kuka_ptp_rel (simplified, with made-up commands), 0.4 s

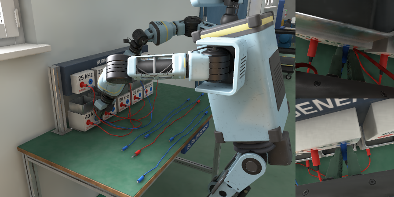R joints 121 16 -109 74 -98 65 -118, 652 -88 250, 47 0 -88, 1 -100 1, 11. L joints 105 27 -119 78 -116 46 -111, 633 191 53, 47 0 -88, 0 -100 -1, 11. Torso joints 472. Base. Camera -240 1129 624, 49 -80 -35, -85 -52 0

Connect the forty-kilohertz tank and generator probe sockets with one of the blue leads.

R: PTP_REL {A1 1.72, A2 2.62, A3 -0.39, A4 7.22, A5 -1.76, A6 0.85, A7 4.74}
R: GRIP(0.0)
L: PTP_REL {A1 1.14, A2 2.50, A3 -0.38, A4 6.63, A5 -4.09, A6 1.94, A7 5.03}
L: GRIP(0.2)
SET_base({forward 1.4, left 0.1, turn_left -0.01})
